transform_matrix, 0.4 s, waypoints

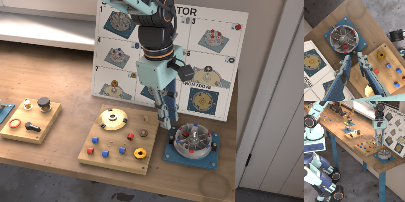R 523 -144 859, -2 -17 -98, -100 4 1, 21. Camera 86 -389 1415, 59 40 -71, 55 -84 -1
matrix: -0.042 -0.999 -0.020 0.523 -0.984 0.045 -0.173 -0.144 0.173 0.012 -0.985 0.859; gripper: 0.021

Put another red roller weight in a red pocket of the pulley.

matrix: 0.283 -0.959 0.004 0.464 -0.959 -0.283 -0.023 -0.056 0.023 0.002 -1.000 0.844
